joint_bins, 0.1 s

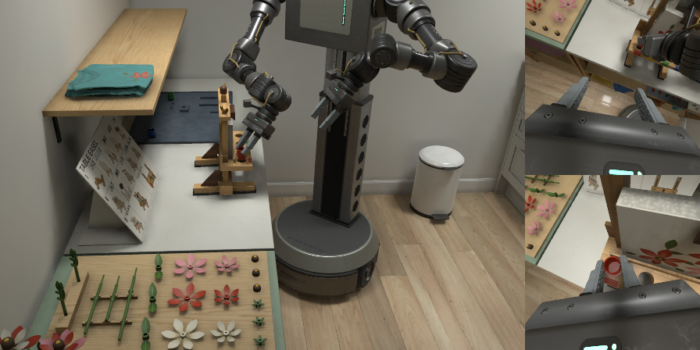R joints 48 0 -68 73 -16 -89 -83, 637 -11 943, 64 -25 -73, -34 -94 2, 28. L joints 58 51 -55 120 -68 -23 -80, 537 220 1074, 46 -43 -78, -67 -74 1, 82. Torso joints 870. Base. Camera 1839 905 1734, -71 -49 -51, -57 82 1

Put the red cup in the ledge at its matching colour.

128 127 128 126 128 129 128 54 128 128 128 128 128 128 128 190 128 128 128 128
